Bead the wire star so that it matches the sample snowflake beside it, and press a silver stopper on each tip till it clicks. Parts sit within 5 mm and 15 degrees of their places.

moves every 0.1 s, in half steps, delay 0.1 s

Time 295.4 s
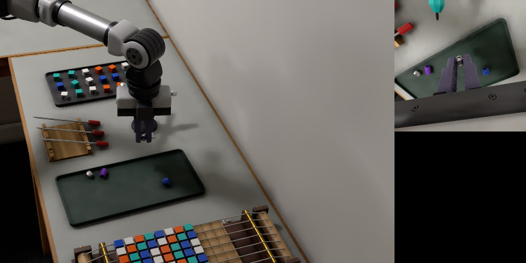C539 R482715502500600500600500505012e401651538

R474488553500536500500
R487494547500520500500
R499498533
R503500516
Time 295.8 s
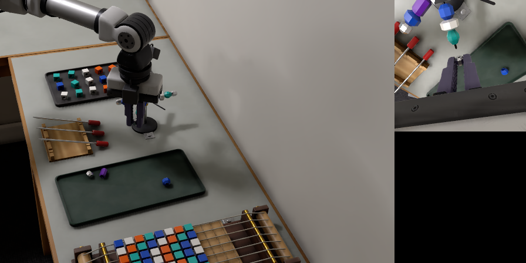C539 R478713512500600500598500482012e393650541

R501500506
hold
hold
R500500502
R501500504500498498500
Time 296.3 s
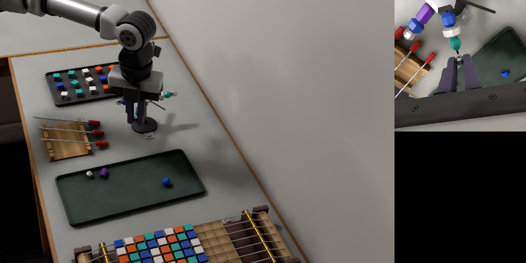C539 R478713513500600500598500482012e393650541

R502500510
R502500512
R502500510
R501500508500500500510
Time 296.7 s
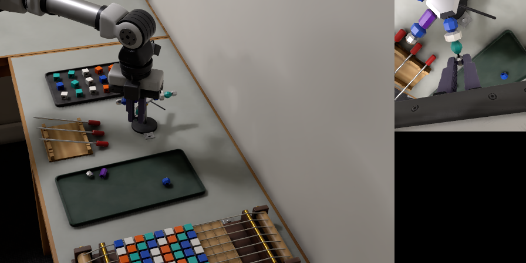C539 R479713515501600500599499483012e392650542

R501500504500500500506
hold
hold
hold
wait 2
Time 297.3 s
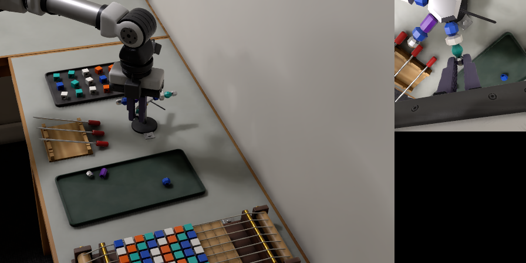C539 R479713516501600500599499483012e392650542

hold
hold
R499500492
R497500482
